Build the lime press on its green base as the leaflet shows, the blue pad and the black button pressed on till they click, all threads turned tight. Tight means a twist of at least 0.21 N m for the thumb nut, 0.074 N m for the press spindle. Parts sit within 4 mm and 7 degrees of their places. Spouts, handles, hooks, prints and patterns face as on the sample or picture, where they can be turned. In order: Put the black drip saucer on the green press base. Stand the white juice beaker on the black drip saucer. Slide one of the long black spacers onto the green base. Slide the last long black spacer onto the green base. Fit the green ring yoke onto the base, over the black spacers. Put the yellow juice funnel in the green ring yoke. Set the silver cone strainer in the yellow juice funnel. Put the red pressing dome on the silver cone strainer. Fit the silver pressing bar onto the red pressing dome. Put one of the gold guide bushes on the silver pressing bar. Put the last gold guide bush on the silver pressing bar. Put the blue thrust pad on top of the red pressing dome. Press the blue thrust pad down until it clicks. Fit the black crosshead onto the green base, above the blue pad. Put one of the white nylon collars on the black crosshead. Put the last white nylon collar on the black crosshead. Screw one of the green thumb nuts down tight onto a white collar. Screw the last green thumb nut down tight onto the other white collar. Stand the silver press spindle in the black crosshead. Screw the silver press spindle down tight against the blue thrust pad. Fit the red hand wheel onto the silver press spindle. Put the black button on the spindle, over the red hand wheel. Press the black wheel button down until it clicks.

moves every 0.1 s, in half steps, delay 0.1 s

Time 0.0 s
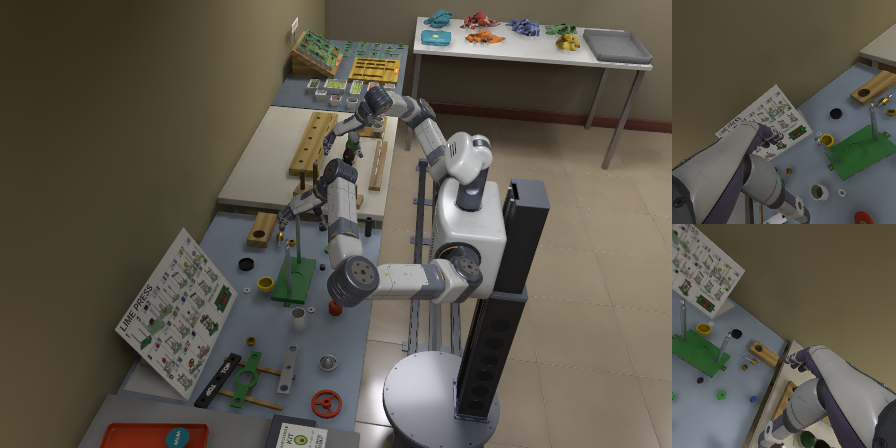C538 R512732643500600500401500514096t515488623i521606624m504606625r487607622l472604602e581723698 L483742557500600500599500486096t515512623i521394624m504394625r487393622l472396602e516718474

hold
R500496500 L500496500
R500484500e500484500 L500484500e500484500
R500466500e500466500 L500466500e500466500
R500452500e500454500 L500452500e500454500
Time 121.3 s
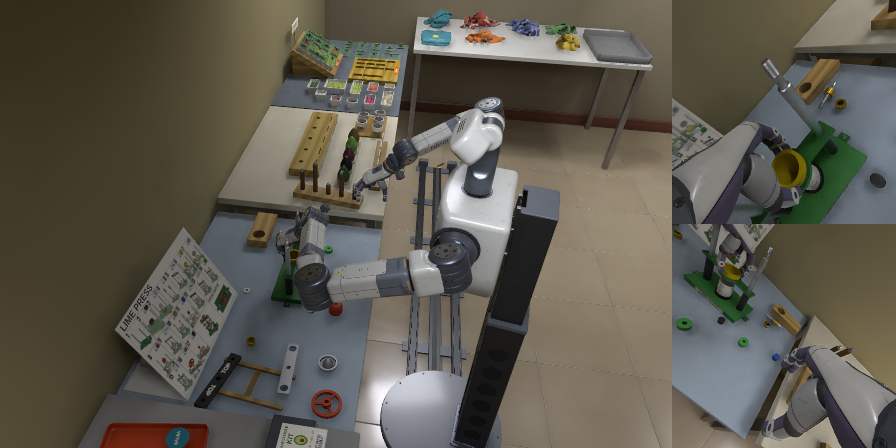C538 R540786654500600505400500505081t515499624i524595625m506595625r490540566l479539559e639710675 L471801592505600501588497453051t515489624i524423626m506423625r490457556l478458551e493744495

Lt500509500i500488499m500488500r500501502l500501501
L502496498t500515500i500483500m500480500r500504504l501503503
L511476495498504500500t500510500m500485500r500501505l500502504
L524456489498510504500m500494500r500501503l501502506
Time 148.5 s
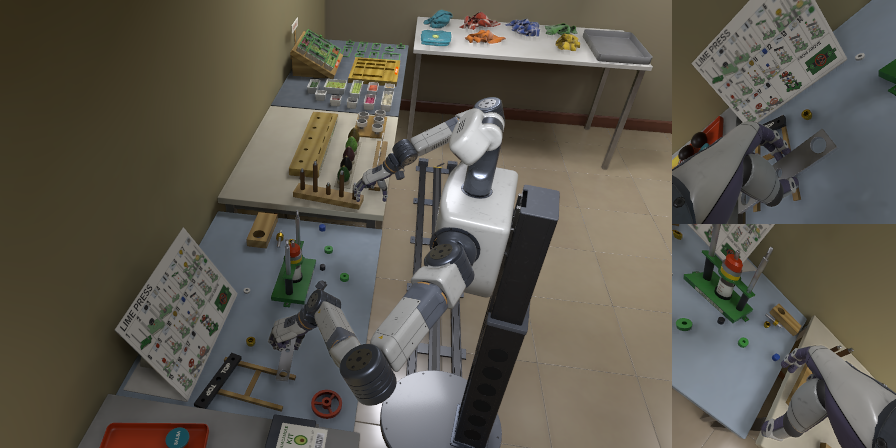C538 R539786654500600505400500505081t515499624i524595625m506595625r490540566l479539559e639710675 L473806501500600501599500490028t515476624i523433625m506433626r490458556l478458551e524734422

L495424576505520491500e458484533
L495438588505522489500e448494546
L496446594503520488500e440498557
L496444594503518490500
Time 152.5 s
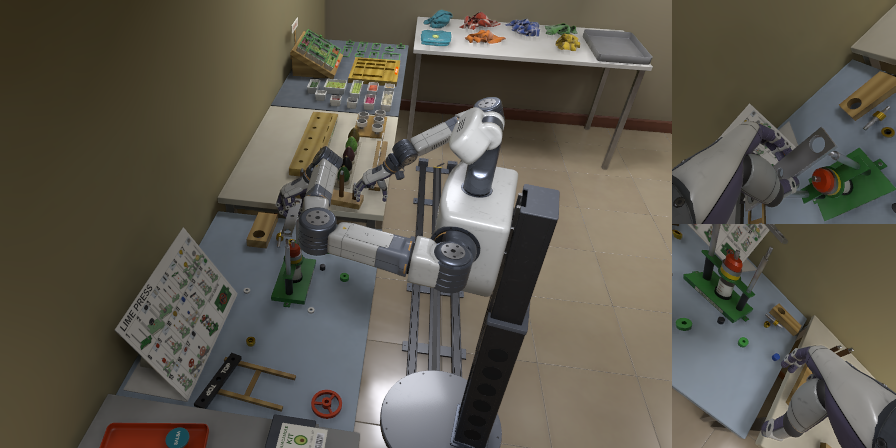C538 R539786654500600505400500505081t515499624i524595625m506595625r490540566l479539559e638710675 L472760596495599484599503489028t516476624i525433626m508433626r490457556l478458551e494716516

L500562500
L500566500
L502562500
L502550500t506459481m497523488
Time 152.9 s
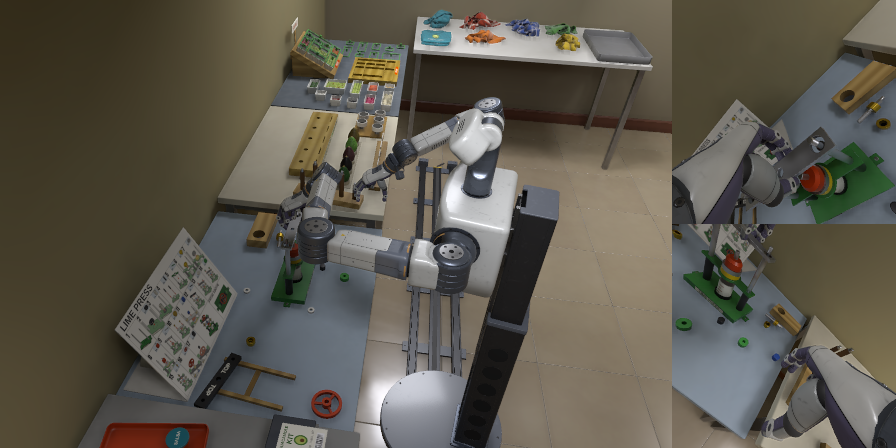C538 R539786654500600505400500505081t515499624i524595625m506595625r490540566l479539559e639710675 L471775595495599484599503485028t516476624i525433626m508433626r490457556l478458551e494723515

L502538500e502514500
L500526500
L502518500
L502508500
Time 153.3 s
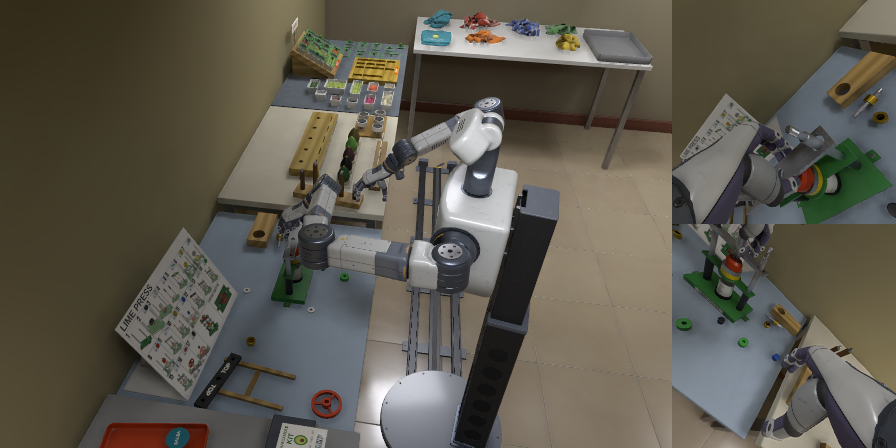C538 R539786654500600505400500505081t515499624i524595625m506595625r490540566l479539559e639710675 L471784595495599484599503485028t518476624i525433626m507434625r490457556l478458551e494727516

hold
hold
hold
hold
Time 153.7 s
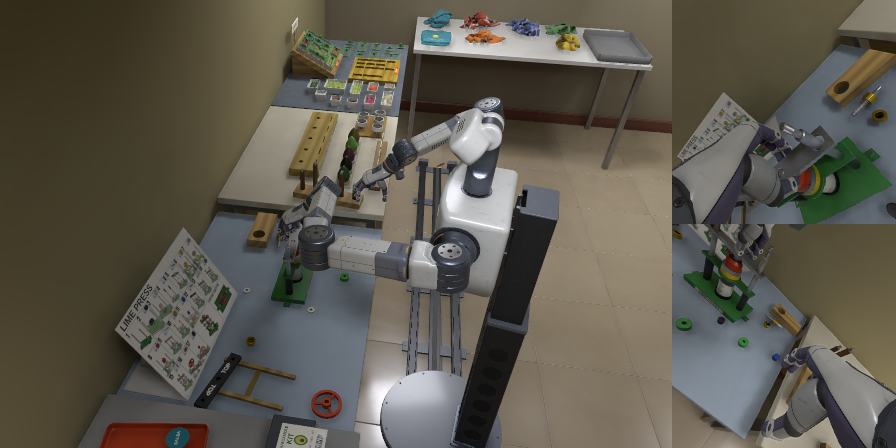C538 R539786654500600505400500505081t515499624i524595625m506595625r490540566l479539559e639710675 L472786595495599484599503485028t518476624i525433626m507434625r490457556l478458551e494728516

Lt503458482m498522490
L502494500
hold
hold
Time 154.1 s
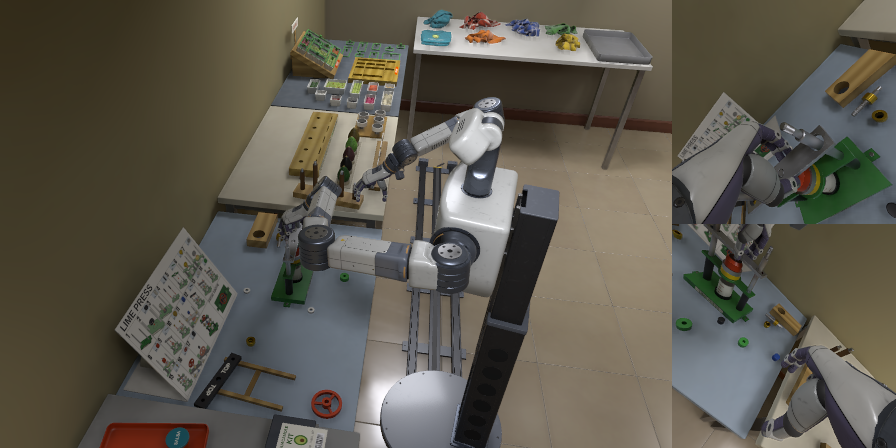C538 R539786654500600505400500505081t515499624i524595625m506595625r490540566l479539559e639710675 L472785595495599484599503485028t518476624i525433626m508434626r490457556l478458551e494728516

hold
L500510500
L500520500
L500516498
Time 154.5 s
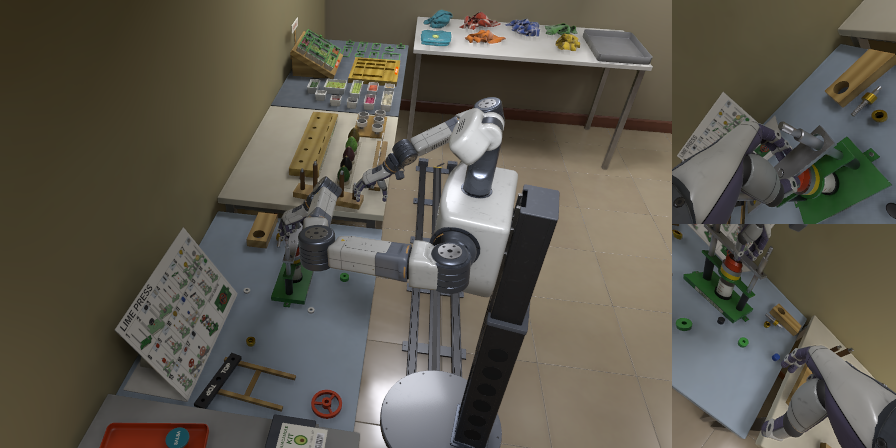C538 R539786654500600505400500505081t515499624i524595625m506595625r490540566l479539559e639710675 L472787595495599484599503485028t518476624i526433626m508434626r490457556l478458551e494729516

hold
L500498498
hold
hold
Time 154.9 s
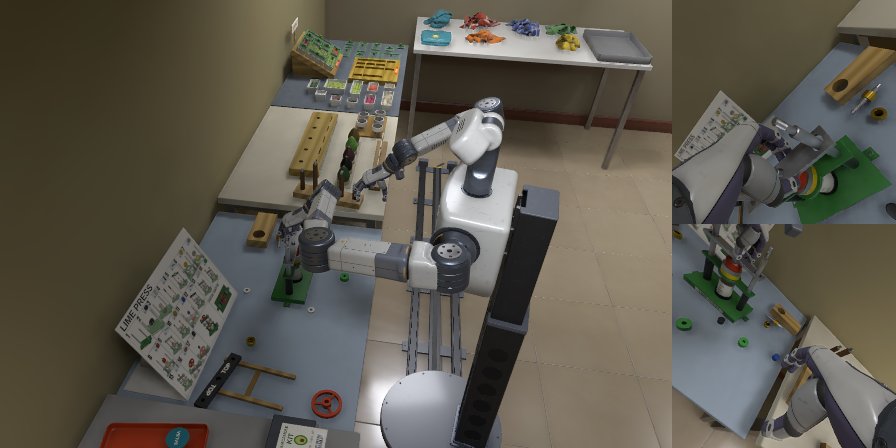C538 R539786654500600505400500505081t515499624i524595625m506595625r490540566l479539559e639710675 L472789595495599484599503485028t518476624i526433626m508434626r490457556l478458551e495730516

hold
L500500502496504500500
L498504502494508501500
L500502500494508501500
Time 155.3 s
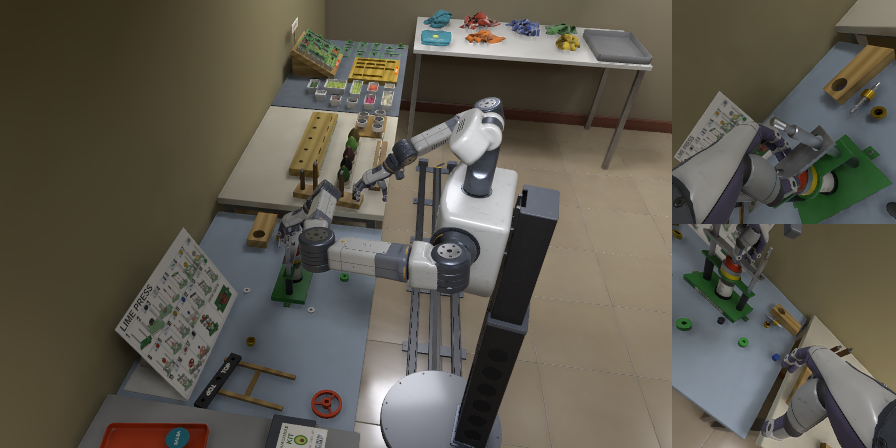C538 R539786654500600505400500505081t515499624i524595625m506595625r490540566l479539559e639710675 L471789595495598483599502483028t518476624i526433626m508434626r490457556l478458551e495730516

hold
hold
L500496500
hold
L500494500498498500500
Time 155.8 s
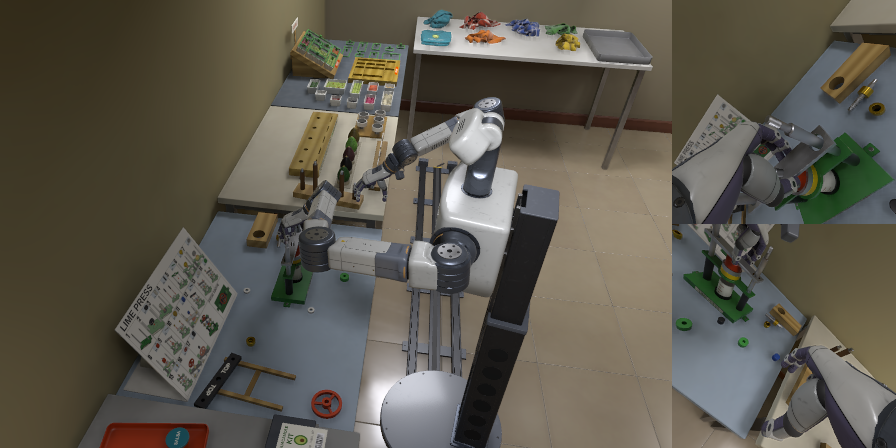C538 R539786654500600505400500505081t515499624i524595625m506595625r490540566l479539559e639710675 L471790595494598481598503481028t518476624i526433626m508434626r490457556l478458551e495730516

L502490500
hold
Lt502458482m497522489
hold
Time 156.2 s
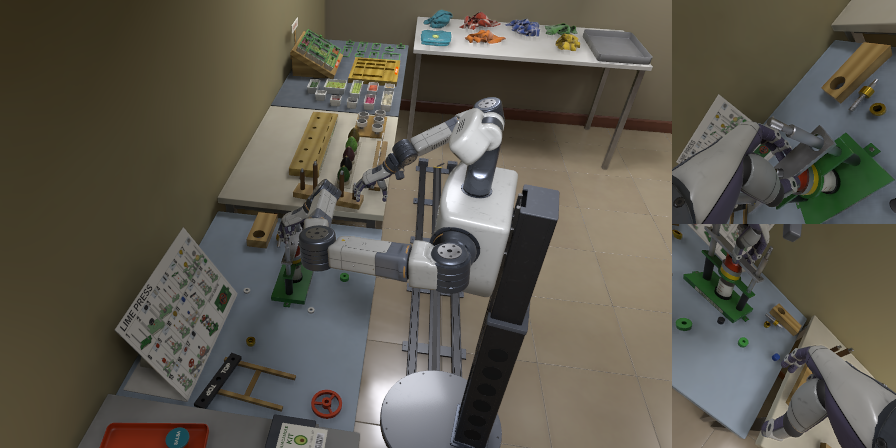C538 R539786654500600505400500505081t515499624i524595625m506595625r490540566l479539559e639710675 L471789595494598480598502482028t518476624i526433626m508434626r490457556l478458551e495730517

hold
L500500500
hold
L502500500
